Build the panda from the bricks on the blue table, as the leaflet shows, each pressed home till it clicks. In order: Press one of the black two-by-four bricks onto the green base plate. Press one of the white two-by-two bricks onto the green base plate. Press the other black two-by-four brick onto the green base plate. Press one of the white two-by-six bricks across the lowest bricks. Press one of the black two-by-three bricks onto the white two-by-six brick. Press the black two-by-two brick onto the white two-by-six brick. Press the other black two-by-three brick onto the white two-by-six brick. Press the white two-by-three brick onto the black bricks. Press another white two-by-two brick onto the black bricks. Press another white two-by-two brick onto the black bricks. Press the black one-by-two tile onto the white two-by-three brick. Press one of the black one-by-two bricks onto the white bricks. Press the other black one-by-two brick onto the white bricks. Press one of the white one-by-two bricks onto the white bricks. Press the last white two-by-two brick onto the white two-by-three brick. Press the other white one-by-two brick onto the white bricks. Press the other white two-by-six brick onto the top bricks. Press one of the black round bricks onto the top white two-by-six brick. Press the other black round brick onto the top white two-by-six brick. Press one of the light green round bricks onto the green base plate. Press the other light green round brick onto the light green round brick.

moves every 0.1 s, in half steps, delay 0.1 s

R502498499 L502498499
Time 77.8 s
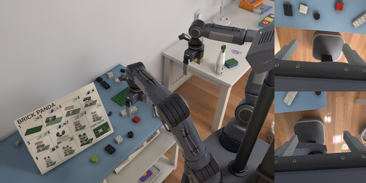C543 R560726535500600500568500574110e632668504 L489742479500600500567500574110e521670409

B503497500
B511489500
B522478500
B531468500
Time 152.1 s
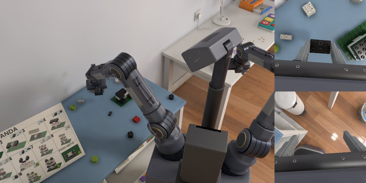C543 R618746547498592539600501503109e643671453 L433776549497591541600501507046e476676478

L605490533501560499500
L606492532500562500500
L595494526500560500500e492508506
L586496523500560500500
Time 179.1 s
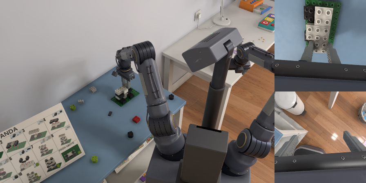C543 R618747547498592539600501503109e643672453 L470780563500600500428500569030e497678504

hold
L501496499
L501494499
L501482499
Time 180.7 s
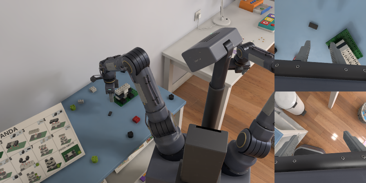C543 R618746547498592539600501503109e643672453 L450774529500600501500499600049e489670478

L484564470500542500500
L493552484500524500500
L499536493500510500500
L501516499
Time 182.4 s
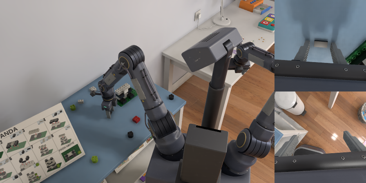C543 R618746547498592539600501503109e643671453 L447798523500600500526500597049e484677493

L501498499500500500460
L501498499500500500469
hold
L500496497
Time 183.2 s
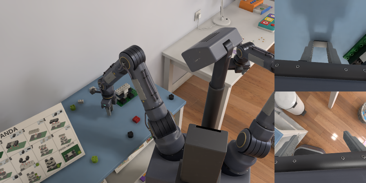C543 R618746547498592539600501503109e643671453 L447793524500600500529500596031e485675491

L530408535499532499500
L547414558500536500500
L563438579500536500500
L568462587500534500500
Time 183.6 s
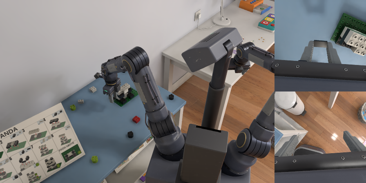C543 R618746547498592539600501503109e643671453 L454775533500600500550500587031e489670480

L567480586500532500500
L558492575500528500500
L541502549500520500500
L527508530501512499500
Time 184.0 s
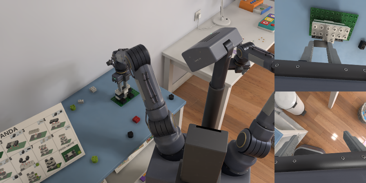C543 R618746547498592539600501503109e643671453 L468772551500600499568501573031e491672488

L511506511
hold
hold
hold
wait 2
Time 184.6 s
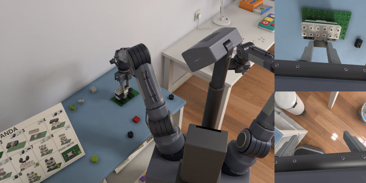C543 R618746547498592539600501503109e643671453 L470773553500600500569500572031e491673490

L499498499
hold
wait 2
L501508496
L501516496
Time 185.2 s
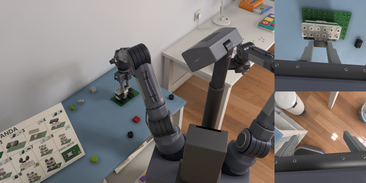C543 R618746547498592539600501503109e643671453 L469773553500600500569500572031e491673490

L503514497
L501508501
L501502499
L499500496
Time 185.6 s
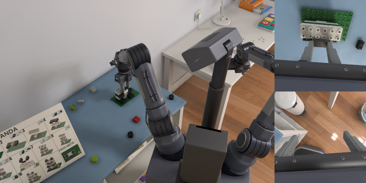C543 R618746547498592539600501503109e643671453 L469776553500600500569500572031e491673491

L500500494
L503502497
L503508497
L503512497
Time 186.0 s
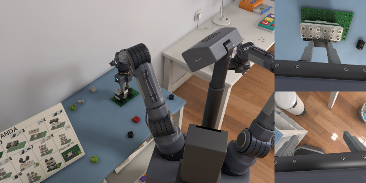C543 R618746547498592539600501503109e643671453 L469777552500600500569500572031e491673491

L503512497
hold
hold
L501502499
L500500497499500499510
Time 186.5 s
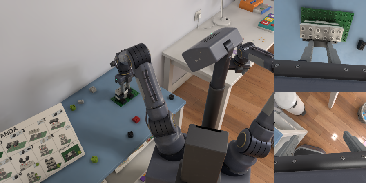C543 R618746547498592539600501503109e643671453 L469777552500600500569500572031e491673492

L500498497
L500498497500500500500
hold
hold
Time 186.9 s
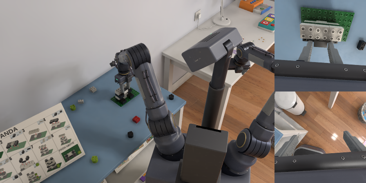C543 R618746547498592539600501503109e643672453 L469777552500600500569500572041e491673492

hold
L501496499
L501482499
L503466500
L511454506
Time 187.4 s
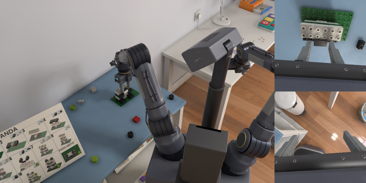C543 R618746547498592539600501503109e643671453 L469775552500600500569500572041e491673491

L527458518500500500496
L557488539
L582522559500500500494
L595548566
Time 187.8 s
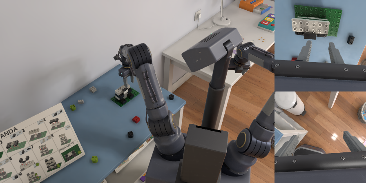C543 R618746547498592539600501503109e643671453 L478770558500600500569500572041e493672490

L594554564
L587556557
L571552550
L548542534
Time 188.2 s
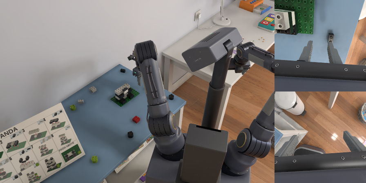C543 R618746547498592539600501503109e643671453 L496782571500600499569501572035e500678505

L527528518
L511512506
hold
hold
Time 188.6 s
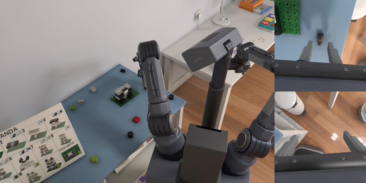C543 R618746547498592539600501503109e643671452 L501787575500600500569500572035e503682512

hold
L500510497
L500524497500498500500
L500532497
L500532497
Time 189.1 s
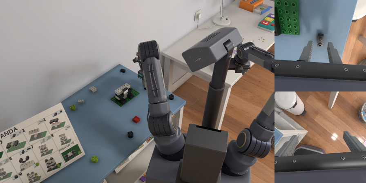C543 R618746547498592539600501503109e643671452 L501790575500600500569500572035e503683513

L500528497
L500522497
L500512500
L500504500500500500465
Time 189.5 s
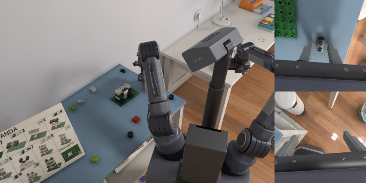C543 R618746547498592539600501503109e643671453 L501796575500600500569500573035e504685516

hold
hold
hold
hold
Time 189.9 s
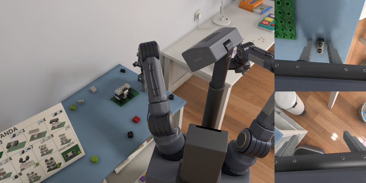C543 R618746547498592539600501503109e643671452 L501797575500600500569500573035e504686517

hold
hold
hold
L500496497
L500482497
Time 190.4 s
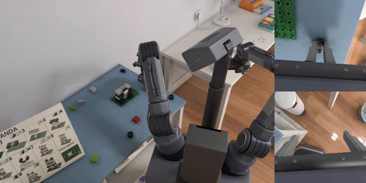C543 R618746547498592539600501503109e643671453 L501797575500600500569500573014e504686517

L500464497
L493438496
L482418490
L457408480500502500500
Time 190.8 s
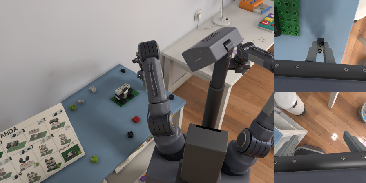C543 R618746547498592539600501503109e643671453 L499785574500600500569500573014e502681510

L433414471
L409436461
L398460455
L402480457
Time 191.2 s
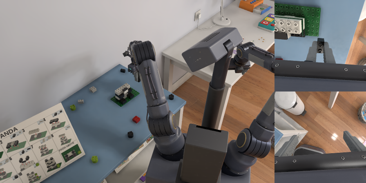C543 R618746547498592539600501503109e643671453 L485772568500600500569500572014e497676501

L416490462
L442502474
L466508483
L486506492
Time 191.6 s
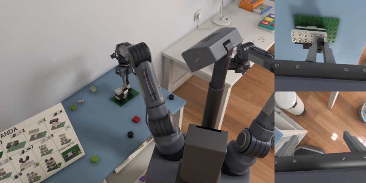C543 R618746547498592539600501503109e643671453 L470771562500600500569500572014e492675496

hold
L500498497
hold
L501500499
L501508499500502500500
L501516499
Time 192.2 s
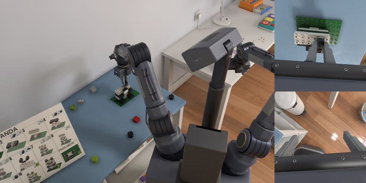C543 R618746547498592539600501503109e643671453 L468772561500600500569500572014e492675497

L500514497
L500508497
hold
L503500500
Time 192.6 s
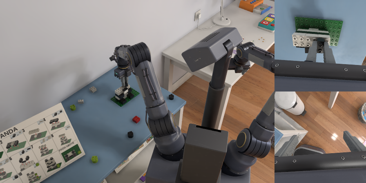C543 R618746547498592539600501503109e643671453 L468775561500600500570500571014e492676498

L501500501
L500502500
L499508499
L499512499
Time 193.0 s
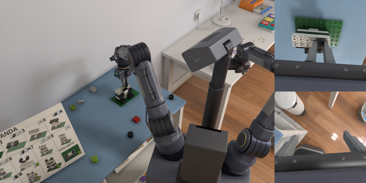C543 R618746547498592539600501503109e643671453 L468775562500600500570500571014e492676498

L500512497
hold
hold
L500502497
L500498497500500500510
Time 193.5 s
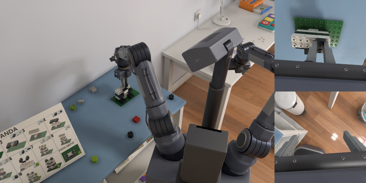C543 R618746547498592539600501503109e643671453 L468776562500600500570500571014e492677499

hold
hold
hold
hold
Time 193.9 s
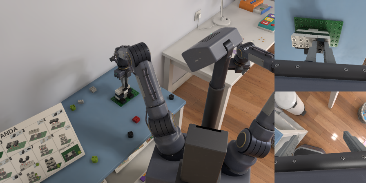C543 R618746547498592539600501503109e643672453 L468776562500600500570500571023e492677499

hold
L501496499
L501482499
L500466503501502501500
L497460523506512503503
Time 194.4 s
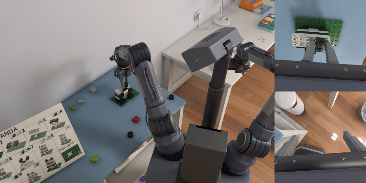C543 R618746547498592539600501503109e643671453 L468774562500600500570500571024e492676498

L493466547510526501507
L491486567516542501500
L489506579521554504506
L486520596523558506500
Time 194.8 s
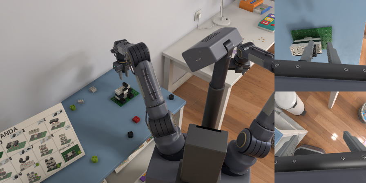C543 R618746547498592539600501503109e643671453 L466770575500599510587495549036e490679501

L487528610523560506505
L487536622524560504500
L485536620525560505505
L485534612525560505500
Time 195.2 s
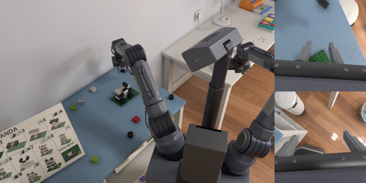C543 R618746547498592539600501503109e643671453 L464776596503597524599494512046e487687511

L489532602524558504503
L492528585521550504500
L493526567518538504500
L496524547513526501500
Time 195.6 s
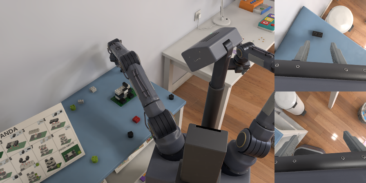C543 R618746547498592539600501503109e643671452 L461782616512593535596498473049e480705523

L497522531507514501500
L500510514504506501500
L501502504
hold
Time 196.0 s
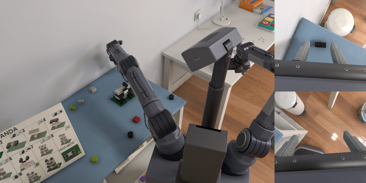C543 R618746547498592539600501503109e643671452 L461786622515591538593500464049e478714528

hold
L503510497
L504522496500498500500
L504530496
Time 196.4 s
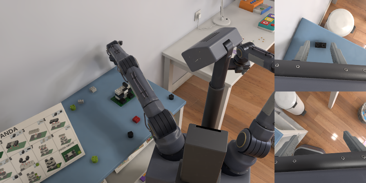C543 R618746547498592539600501503109e643671452 L461788622515591538593500464049e478715528

L501532496
L500528497
L501522499
L503510497
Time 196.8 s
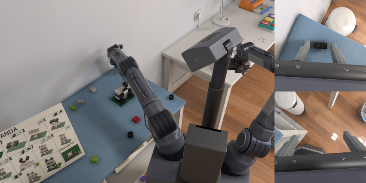C543 R618746547498592539600501503109e643671452 L461794622514591538594500465049e478717528

L503502497500500500460
L500496497500500500460
L501498499500500500460
L501498499
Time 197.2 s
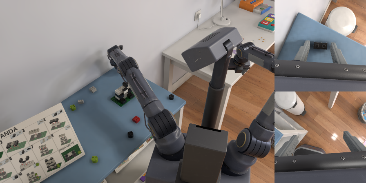C543 R618746547498592539600501503109e643671452 L461796622514591538594500465049e477718529

hold
L500496497500500500464
hold
hold
L501494499
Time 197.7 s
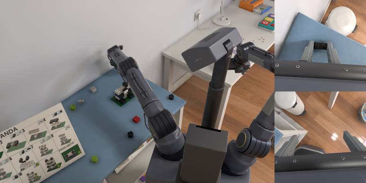C543 R618746547498592539600501503109e643671452 L461796622515591538594500465030e477718529

L501482496
L499468490501504501500
L490454465500508500500
L478448436500512500500
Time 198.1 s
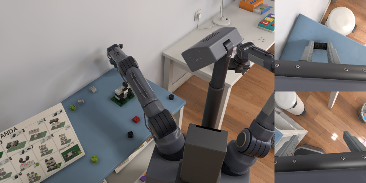C543 R618746547498592539600501503109e643671452 L461792621515591538593500463030e477716528

L468448410500516500500
L464456394500520500500
L467460383499520499500
L477462379499520499500
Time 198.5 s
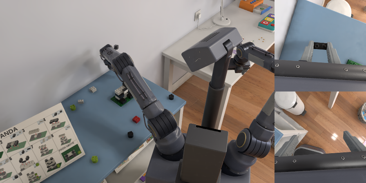C543 R618746547498592539600501503109e643671452 L454782602519591536588501453030e472702515

L492462377499520499500
L506462380500520500500
L522462378500520500500
L532464382499520499500
